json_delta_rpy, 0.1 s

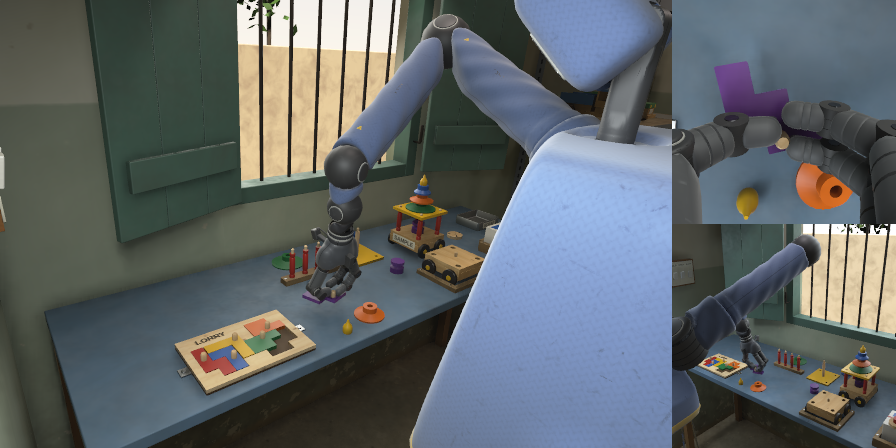R 591 -86 53, 24 -14 -96, -4 -99 13, 1, tips 0 -14 159, 15 8 158, -15 13 160. Camera -105 616 619, 65 -66 -36, -70 -72 5

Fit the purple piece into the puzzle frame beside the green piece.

{"arm": {"position": {"x": -1.5, "y": 9.0, "z": -0.1}, "rotation": {"roll": -0.3, "pitch": 0.2, "yaw": 4.5}, "grip": 0.00}}
